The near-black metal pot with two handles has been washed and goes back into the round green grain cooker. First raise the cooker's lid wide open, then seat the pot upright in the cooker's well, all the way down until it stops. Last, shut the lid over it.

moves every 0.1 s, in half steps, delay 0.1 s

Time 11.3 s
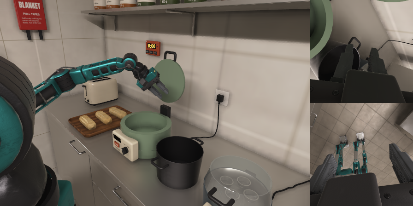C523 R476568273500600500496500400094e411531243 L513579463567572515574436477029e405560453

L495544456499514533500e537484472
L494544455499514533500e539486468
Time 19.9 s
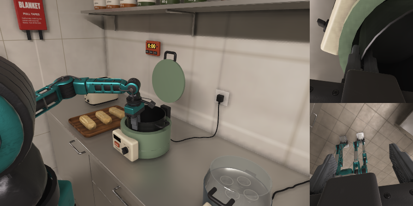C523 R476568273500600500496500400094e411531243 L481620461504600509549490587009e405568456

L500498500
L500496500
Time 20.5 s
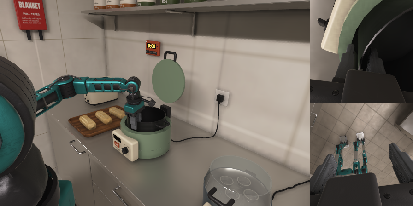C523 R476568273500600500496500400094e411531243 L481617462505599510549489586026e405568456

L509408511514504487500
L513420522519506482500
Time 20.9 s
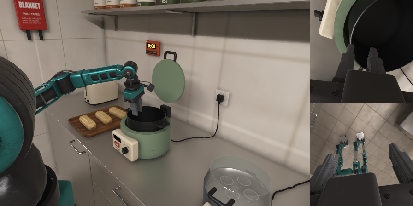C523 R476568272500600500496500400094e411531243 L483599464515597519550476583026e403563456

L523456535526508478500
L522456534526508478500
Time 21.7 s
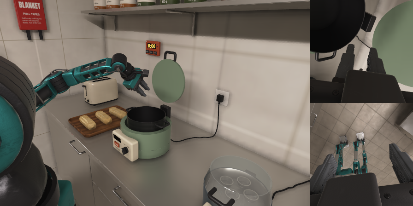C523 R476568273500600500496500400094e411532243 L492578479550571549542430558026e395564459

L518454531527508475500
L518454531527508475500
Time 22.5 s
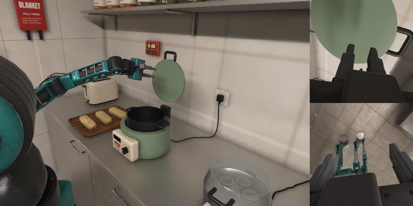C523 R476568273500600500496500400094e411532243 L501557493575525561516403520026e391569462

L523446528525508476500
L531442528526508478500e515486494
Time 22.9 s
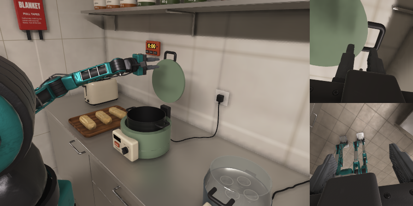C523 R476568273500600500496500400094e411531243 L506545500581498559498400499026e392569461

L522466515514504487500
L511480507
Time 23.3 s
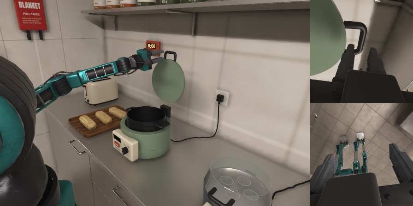C523 R476568273500600500496500400094e411531243 L512537503582484555489401489026e397567459

hold
hold
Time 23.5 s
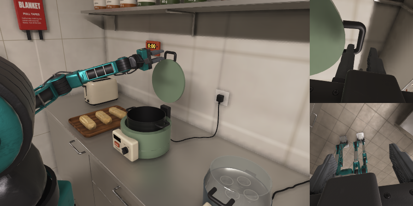C523 R476568273500600500496500400094e411531243 L512537503582484555488401489026e397567459

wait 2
L498500501
L498502501
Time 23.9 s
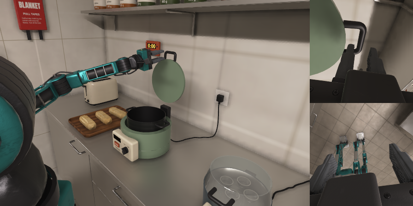C523 R476568273500600500496500400094e411531243 L512537503582484555488401489026e397567459

hold
hold
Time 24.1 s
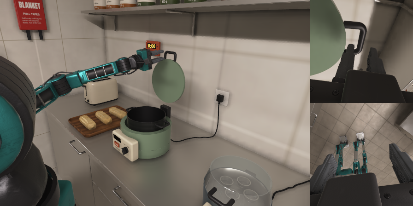C523 R476568273500600500496500400094e411531243 L511537503582484555488401489026e397567459

hold
L520496514
L538492526
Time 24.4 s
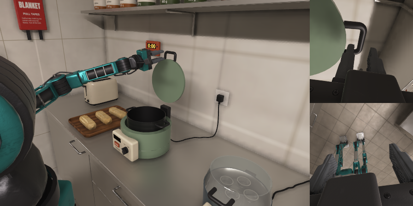C523 R476568273500600500496500400094e411531243 L511537503582484555488401489026e397567459

L547492528
L544492528
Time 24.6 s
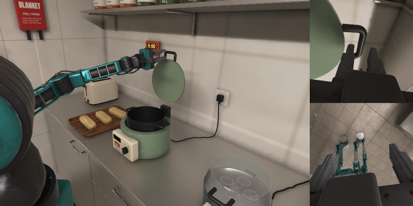C523 R476568273500600500496500400094e411531243 L516536506582484555488401489026e402565456

L537496524
L533498520
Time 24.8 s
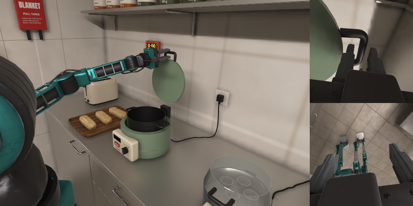C523 R476568273500600500496500400094e411531243 L521535510582484555488401489026e410562452

L519492512
hold
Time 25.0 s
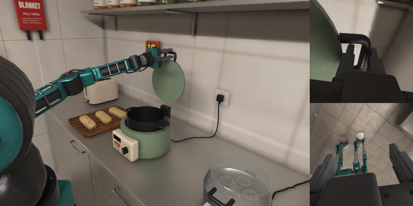C523 R476568273501600500496500400094e411531243 L524536512582484555488401489026e417561446

hold
L498500501500500500484
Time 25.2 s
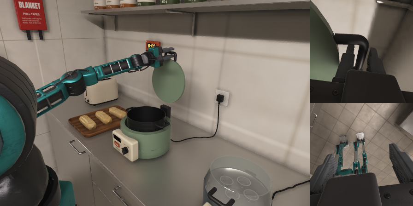C523 R476568272500600500496500400094e411531243 L525534512582484555488401489026e419560444

hold
hold
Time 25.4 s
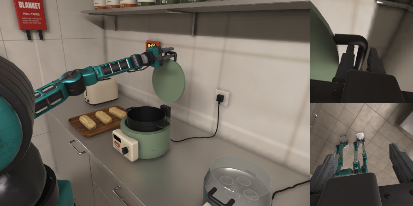C523 R476568273500600500496500400094e411531243 L525534512582484555488401489024e419560444

hold
hold
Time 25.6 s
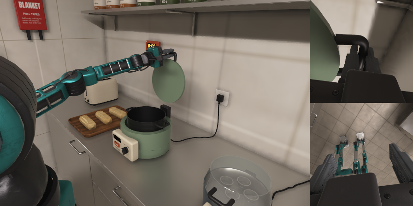C523 R476568273500600500496500400094e411531243 L525535512582484555488401489014e419560444

hold
L499498498499500498495
hold
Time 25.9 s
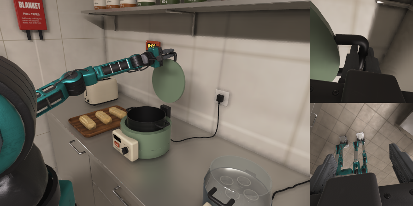C523 R476568273500600500496500400094e411531243 L525535512582484555489401489014e419560444

L488502488497500502500e470504524
L473498474494500506500e440504544
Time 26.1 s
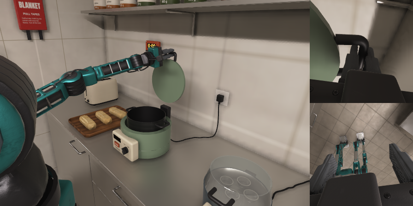C523 R476568273500600500496500400094e411531243 L525535512582484555488401489014e418560445

L460500463491502508500
L447504450487504510500
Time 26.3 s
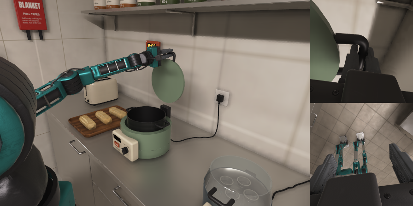C523 R476568272500600500496500400094e411532243 L522535510582487556491401490014e412560449

L436510438484502512500
L431520434483502515500
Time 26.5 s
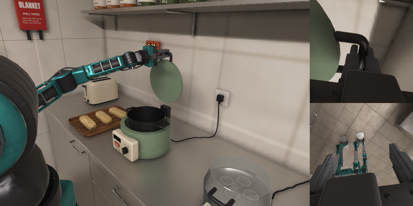C523 R476568273500600500496500400094e411532243 L516535505582493556496400494014e403561455

L432526435481504516500
L433536437481504516500
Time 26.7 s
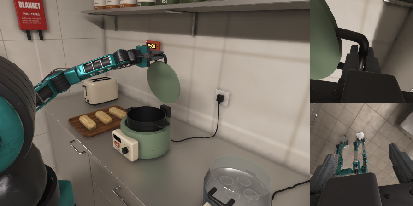C523 R476568273500600500496500400094e411531243 L508537497582501557501400499014e395564459

L436544438481502516500
L438550441481502516500
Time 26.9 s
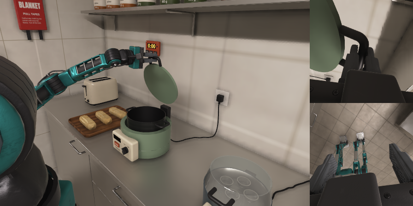C523 R476568273500600500496500400094e411531243 L501540490582509556508400505014e389567462

L442558444480502517505
L444566447481500518500
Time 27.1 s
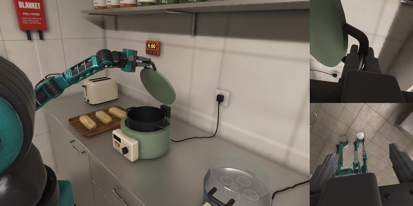C523 R476568273500600500496500400094e411531243 L493545483582517555513401511014e385572463

L447572450482500517500
L452578454480502517500
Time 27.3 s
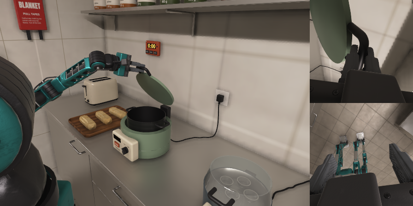C523 R476568272500600500496500400094e411531243 L486552477580526554519403517014e382576464

L456584456479502519500
L459590461481500518500
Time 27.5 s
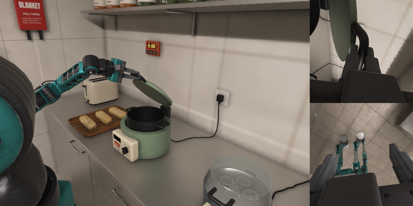C523 R476568272500600500496500400094e411532243 L480559471578534552525406523014e379580465

L463594464482500517500
L468598470481500518500
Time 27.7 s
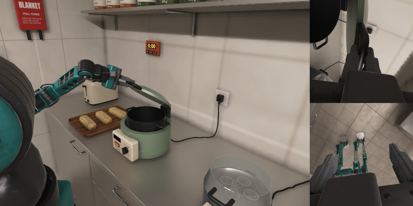C523 R476568272500600500496500400094e411531243 L475569467576542550531409529014e377584465

L473598474482500520500
L478602478483500519500e482532497
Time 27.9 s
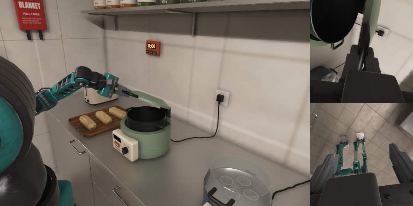C523 R476568273500600500496500400094e411532243 L471579463573550547537414534014e374588465

L483602482483500519500e480532498
L488596488485500518500e485522497
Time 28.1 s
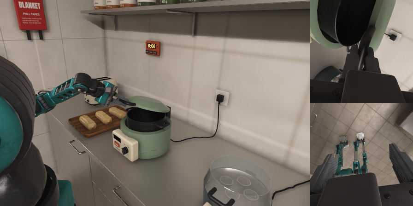C523 R476568273500600500496500400094e411531243 L469590460570557543542419540014e371592465

L492588491487500517500e487516498
L494564494491500512500
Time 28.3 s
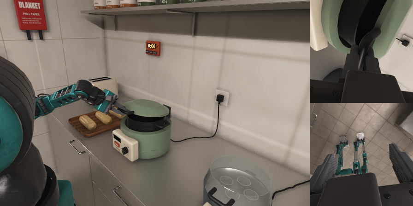C523 R476568273500600500496500400094e411532243 L467601459566564539547424545014e369595465

L498540497493502508516
L499518498
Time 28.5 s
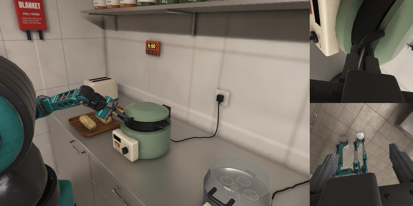C523 R476568273500600500496500400094e411532243 L466608458563568537550428548014e368597464

hold
L501502502501500502500
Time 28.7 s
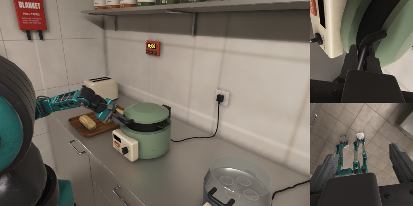C523 R476568273500600500496500400094e411532243 L466610458562570535552429549021e368597464

hold
hold
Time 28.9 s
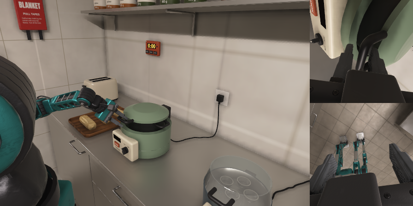C523 R476568273500600500496500400094e411532243 L466611458562570535552430548030e368597464

hold
hold
L485482490
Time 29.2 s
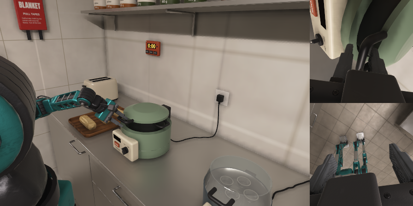C523 R476568273500600500496500400094e411532243 L466611458562570536552430548030e368597464

L468462481500500500510
L465452479
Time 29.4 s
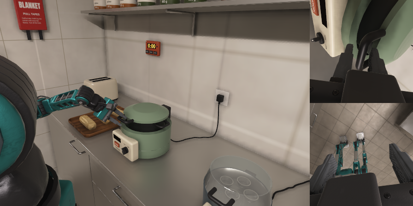C523 R476568273500600500496500400094e411532243 L464608457562570536552430548030e368597464

L468446481500500500527
L475442485
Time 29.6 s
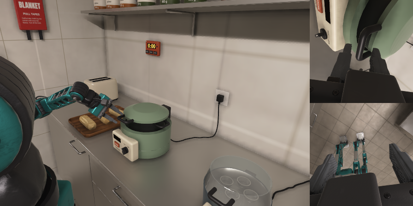C523 R476568273500600500496500400094e411532243 L460602455562570536552429548039e367597464

L481442488501500502526
L486448492
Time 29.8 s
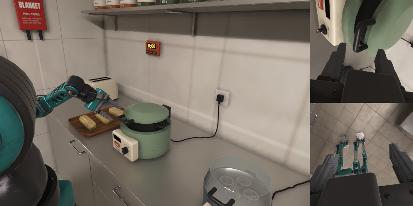C523 R476568273500600500496500400094e411532243 L457596453562570536552429548057e368596465

L490458494
L494478497
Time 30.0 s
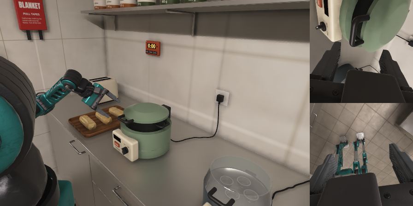C523 R476568273500600500496500400094e411532243 L456590452562570536552430548070e370593465

L499494498
hold
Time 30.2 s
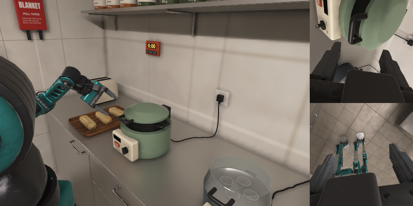C523 R476568273500600500496500400094e411532243 L455588452561570536552430548070e371592465

hold
hold
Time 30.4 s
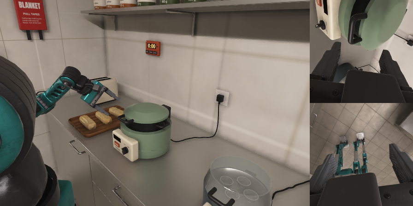C523 R476568273500600500496500400094e411532243 L456588452561570536552430548070e371592465

hold
hold
